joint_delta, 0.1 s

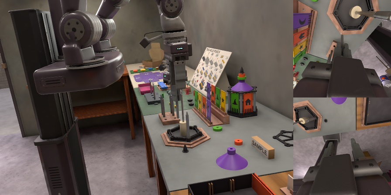R joints 8 0 38 116 0 27 -17, 335 -230 296, 0 0 -100, 14 -99 0, 52. L joints -16 37 30 108 -2 5 -48, 361 104 149, -1 1 -100, -92 -40 0, 10. Torso joints 861. Base. Camera 250 -988 475, -2 96 -27, 99 -1 -11

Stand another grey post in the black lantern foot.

R501498499502502500497500 L443523462442521569511490 B500500500
